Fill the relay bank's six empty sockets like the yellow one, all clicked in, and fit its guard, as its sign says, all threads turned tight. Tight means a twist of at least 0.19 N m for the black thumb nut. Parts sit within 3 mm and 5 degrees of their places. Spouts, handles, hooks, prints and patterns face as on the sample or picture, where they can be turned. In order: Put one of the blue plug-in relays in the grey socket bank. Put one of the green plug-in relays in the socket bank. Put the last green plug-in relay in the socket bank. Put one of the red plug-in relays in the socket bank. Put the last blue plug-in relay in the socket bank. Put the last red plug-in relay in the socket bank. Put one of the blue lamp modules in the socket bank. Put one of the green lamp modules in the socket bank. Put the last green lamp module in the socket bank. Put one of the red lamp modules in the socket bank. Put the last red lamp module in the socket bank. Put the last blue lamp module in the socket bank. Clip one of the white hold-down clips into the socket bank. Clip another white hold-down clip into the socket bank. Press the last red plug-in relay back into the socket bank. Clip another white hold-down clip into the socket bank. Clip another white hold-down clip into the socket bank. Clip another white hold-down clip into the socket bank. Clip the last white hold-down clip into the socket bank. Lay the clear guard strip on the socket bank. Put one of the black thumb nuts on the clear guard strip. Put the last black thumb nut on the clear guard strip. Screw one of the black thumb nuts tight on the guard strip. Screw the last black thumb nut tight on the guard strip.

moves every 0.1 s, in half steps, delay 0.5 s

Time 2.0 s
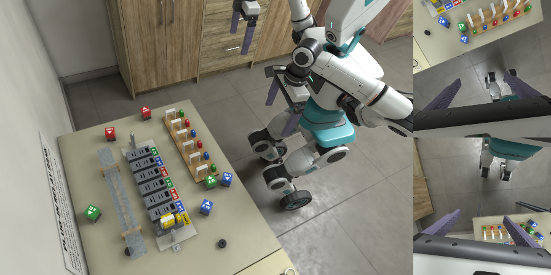C553 R544655485500600500524500403128e587604544 L574672404500600500476500597128e636618364

hold
B503500502
B511500509
B522500518
B533501526
R496502497 B543501533
B551502540
L499502498 B557502546
B562503549
B565503551
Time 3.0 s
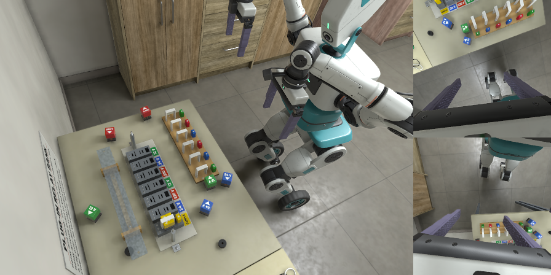C553 R535655477500600500528500404128e576604539 L569672398500600500472500596128e633618361

B566503552
L502500499 B565503552
R502500499 B562503550
B557503546
B550502540
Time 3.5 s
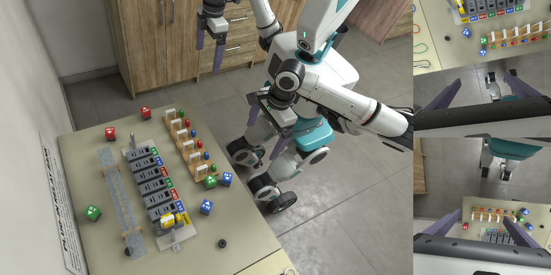C553 R507655446500600500544500410128e536604514 L555672375500600500455500590128e624618349

B542502533
L501498502 B533501526
R501498502 B523501519
L499498503 B512500510
R502498504 B503500506
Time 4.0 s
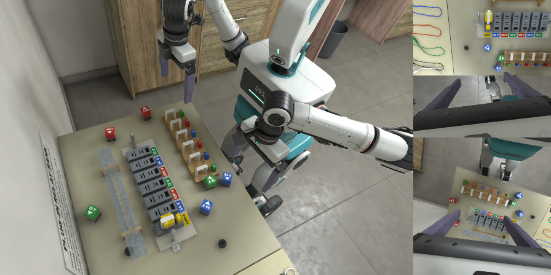C553 R485655410500600500560500420128e501604481 L544673348500600500440500580128e618618336

B499500512
B499500526
L501502497 B500500541
B500500553
R501500497 L502500499 B501500561
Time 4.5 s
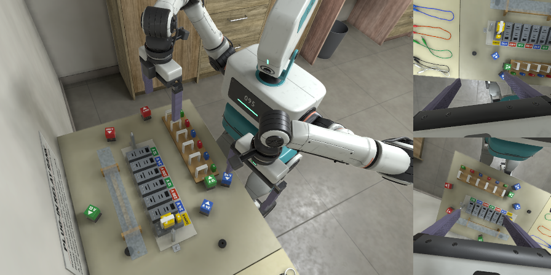C553 R479655396500600500565500424128e491604469 L542672338500600500435500576128e616618331

B501500568
L502500499 B500500572
B500500573
B500499571
B500499567
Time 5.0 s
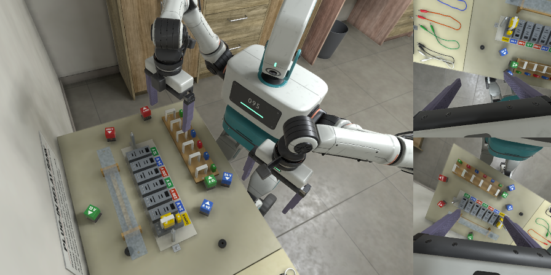C553 R488655381500600500576500436128e488604454 L560672334500600500423500564128e634618338

B500500559
B500501549
B500500537
R498500501 L498500501 B500500524
B500500511
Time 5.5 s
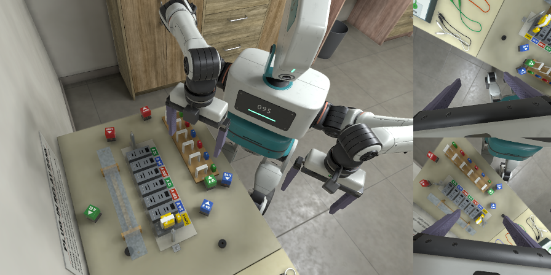C553 R510655357500600500592500461128e488604429 L592672333500600500408500539128e660618357

R496500502 L497500499
hold
hold
hold
L500500500
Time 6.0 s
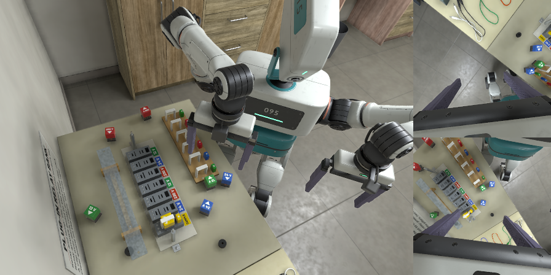C553 R519655350500600500595500470128e490604418 L604672335500600500405500530128e670618368

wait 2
R501530497500502500460e478512493
R501566497500502500460e462524488
R500600496500504500460e452536482
R503620492500506500460e458536479
R504632491500506500460e470530477
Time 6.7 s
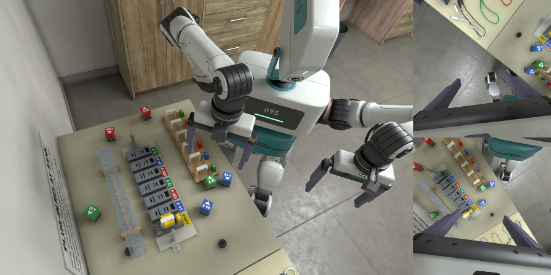C553 R518655351500600500595500470128e490604418 L603672335500600500405500530128e670618367

R504634494500506500464e480528474
R502634495499508498500e485532470
R502632495499508498500e478548462
R502620495e479550459
R503602496500504500500e484548463
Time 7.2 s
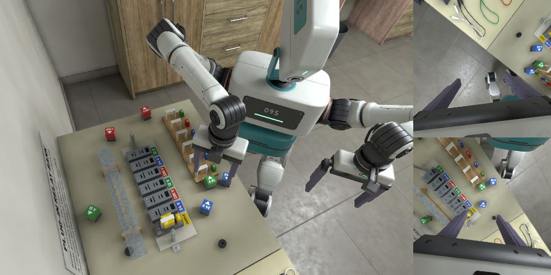C553 R519682349499600500594501466065e480612413 L603672335500600500405500530128e670618367

R502568499e486538473
R502536499e486526487
R500514500
hold
hold
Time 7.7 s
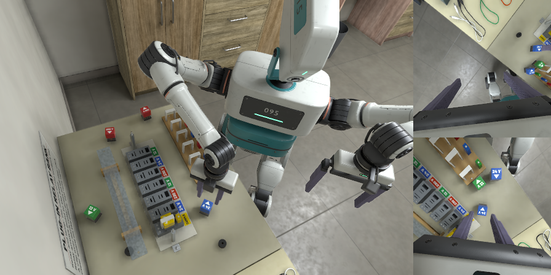C553 R520716348500600501592500461050e475624403 L603672335500600500405500530128e670618367

hold
R499526498
R499552498
R500554500
R500540500
R501522502
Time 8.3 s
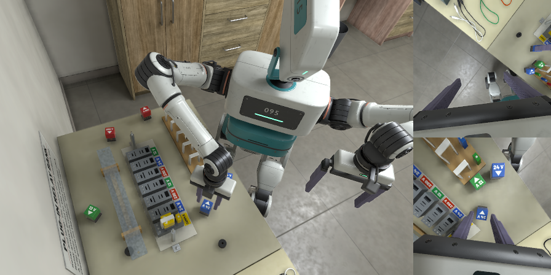C553 R520721348500600500592500460050e474627401 L603672335500600500405500530128e670618367

hold
R500500500
R500500500500500500474
hold
hold
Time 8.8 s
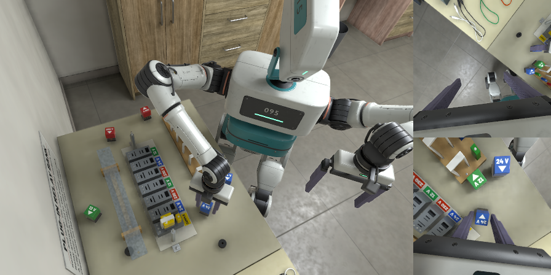C553 R520732347500600500592500460050e474632397 L603672335500600500405500530128e670618367

hold
hold
hold
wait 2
R493476499
R483450497500506500500
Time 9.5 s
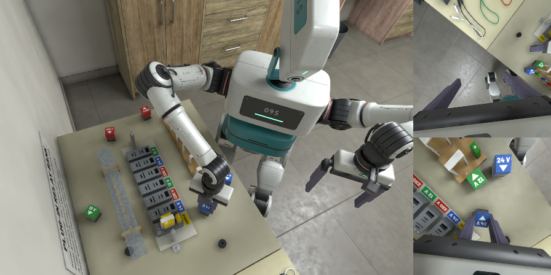C553 R520733348500600500592500460034e474632397 L603672335500600500405500530128e670618367

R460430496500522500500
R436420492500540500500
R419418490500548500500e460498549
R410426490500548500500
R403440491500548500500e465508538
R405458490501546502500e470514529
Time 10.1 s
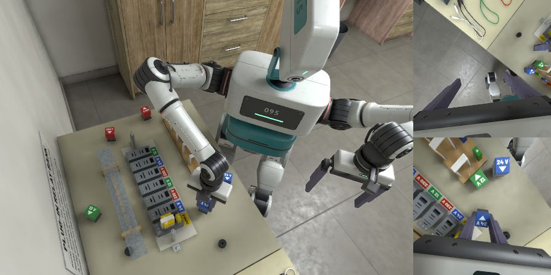C553 R515723347500600500589500454034e471629402 L603672335500600500405500530128e670618367

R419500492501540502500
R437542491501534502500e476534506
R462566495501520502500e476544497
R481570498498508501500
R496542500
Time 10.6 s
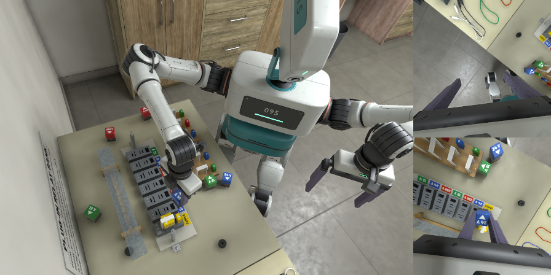C553 R491705344501600500559499420034e461630413 L603672335500600500405500530128e670618367

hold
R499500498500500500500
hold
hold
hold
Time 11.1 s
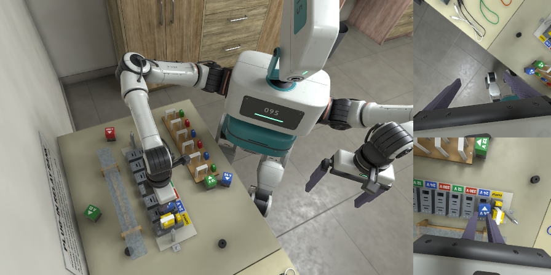C553 R482716343500600499545499411024e456638414 L603672335500600500405500530128e670617367

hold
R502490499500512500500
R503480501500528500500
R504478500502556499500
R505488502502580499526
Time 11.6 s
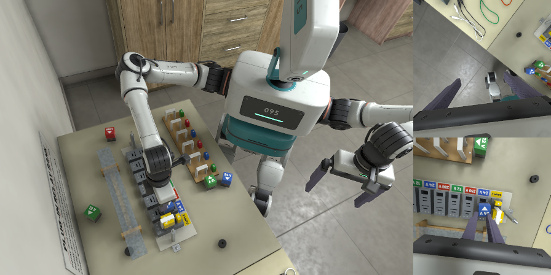C553 R481716343501600499545498410024e456638414 L603672335500600500405500530128e670618367

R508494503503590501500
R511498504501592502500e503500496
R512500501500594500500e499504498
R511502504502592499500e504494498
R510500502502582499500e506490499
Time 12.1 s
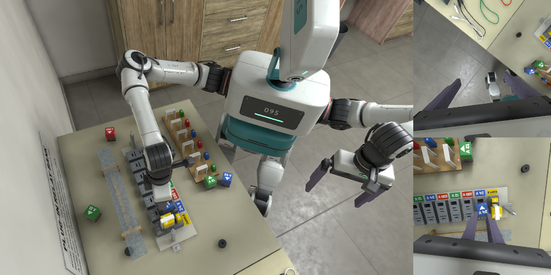C553 R482713343501600499506499400024e457636414 L603672335500600500405500530128e670618367

R508502503500566500500e497506499
R505502502500542500500
R503502501500520500500
R502500499500508500500
hold
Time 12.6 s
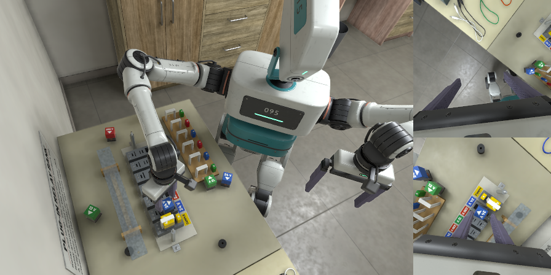C553 R485713344500600500425500434050e459634413 L603672335500600500405500530128e670617367

hold
hold
hold
R500526500
R498552501
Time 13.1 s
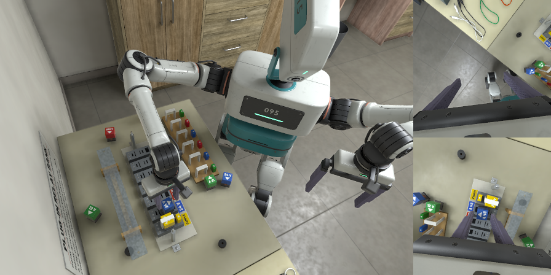C553 R486713344500600500416500445050e458635413 L603672335500600500405500530128e670618367

R498554501
R500542500
R500524500
hold
hold
R500498500499498498474
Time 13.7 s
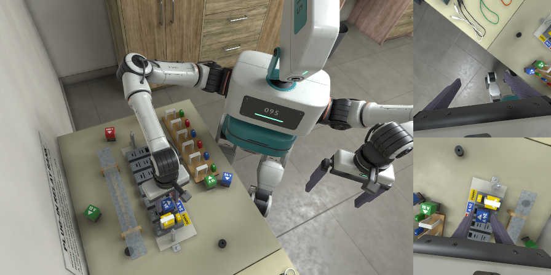C553 R486721344500600501416501445050e457639411 L603672335500600500405500530128e670618367

hold
R500500500500500500500
hold
hold
hold
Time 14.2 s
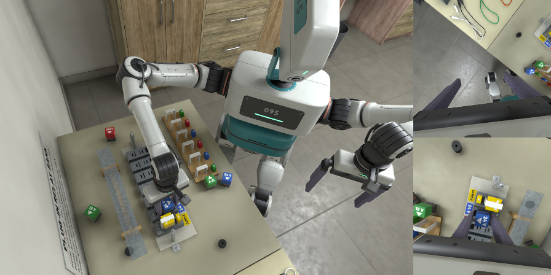C553 R486724344501600500417501445050e457640411 L603672335500600500405500530128e670618367

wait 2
R497474499500504500500
R493454499500510500500
R482468496500514500500
R475500495500516500500
R480516497
R493518499500504500500
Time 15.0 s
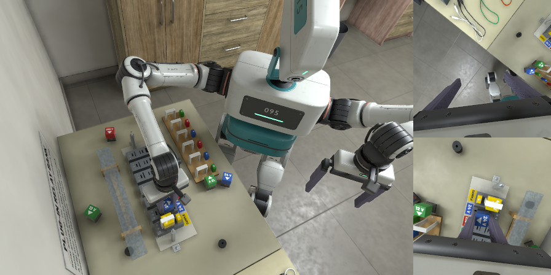C553 R486724344500600501416501445034e457639411 L603672335500600500405500530128e670618367

hold
hold
hold
hold
hold
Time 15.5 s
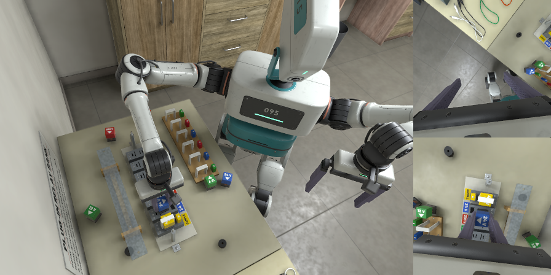C553 R481720343501600500411501454034e456639413 L603672335500600500405500530128e670618367

R500506500
R500512500
R498516501
R498514501
R500514500
R500516500
R500520500e495516498
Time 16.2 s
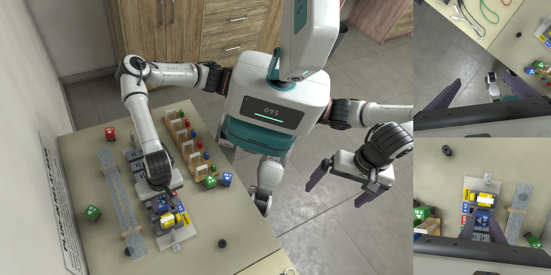C553 R481722343501600500411501455034e456640412 L603672335500600500405500530128e670618367

R500528500e492524497
R500536500
R500540500
R500540500
R501534502
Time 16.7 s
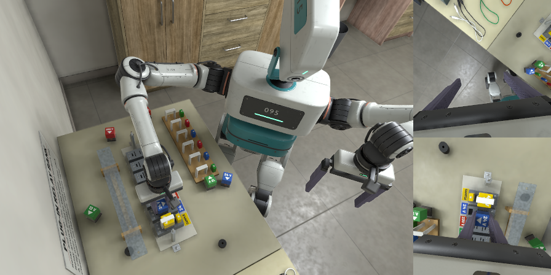C553 R481724343500600500411500455034e455642412 L603672335500600500405500530128e670618367

hold
hold
R500516500
R500500500502498499510
R500498500502498499508
